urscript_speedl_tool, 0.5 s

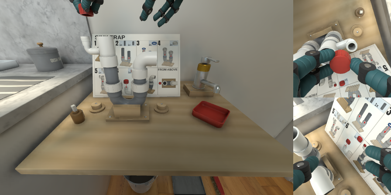R 18 -47 366, -60 70 39, 55 0 84, 62, tips 0 -40 145, 12 38 146, -12 39 146. L -143 -63 314, 0 100 -3, -89 1 45, 19, tips 0 18 144, 12 -17 146, -12 -18 146. Base. Head 1 31. Camera 256, 0 51 86, 100 0 0

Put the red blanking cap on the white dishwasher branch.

speedl(in_tool([0.000, 0.000, 0.000, 0.00, 0.00, 0.00]), a=5) # right
rq_move(129) # right
set_thumb([0.000, 0.000, 0.000]) # right
set_index([0.000, 0.000, 0.000]) # right
set_middle([0.000, 0.000, 0.000]) # right
speedl(in_tool([-0.014, 0.005, 0.053, 0.01, 0.00, -0.33]), a=5) # left
rq_move(247) # left
set_thumb([0.000, 0.000, 0.000]) # left
set_index([0.000, 0.000, 0.000]) # left
set_middle([0.000, 0.000, 0.000]) # left
set_base([0.000, 0.000, 0.000])
set_head([0.00, 0.00])
